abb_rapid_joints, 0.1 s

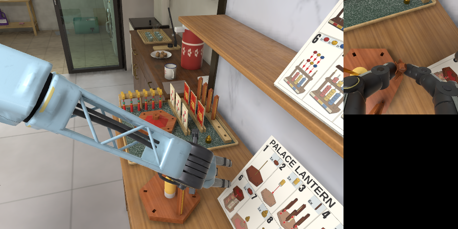R joints 81 48 39 96 21 41 -16, 630 -484 946, 58 33 -75, 57 -82 8, 8, tips 0 -17 174, 30 95 176, 0 14 177, -30 95 176. Torso joints 470. Base. Camera 174 -806 1533, 59 57 -57, 71 -70 3
MoveAbsJ [81.5,47.7,39.3,95.7,20.9,40.6,-16.0], vmax, fine, tool0;
g_MoveTo 7.5;
Set_thumb [0.0,-17.0,174.4];
Set_index [30.3,95.3,175.8];
Set_middle [0.0,13.8,176.7];
Set_ring [-30.3,94.8,176.2];
Set_torso [469.9];
Set_base [0.0,0.0,0.0];

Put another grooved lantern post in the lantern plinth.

MoveAbsJ [81.4,48.1,39.2,95.8,20.9,40.3,-16.2], vmax, fine, tool0;
g_MoveTo 0.0;
Set_thumb [0.0,7.4,162.0];
Set_index [30.3,95.0,175.9];
Set_middle [0.0,-23.0,155.0];
Set_ring [-30.3,94.4,176.3];
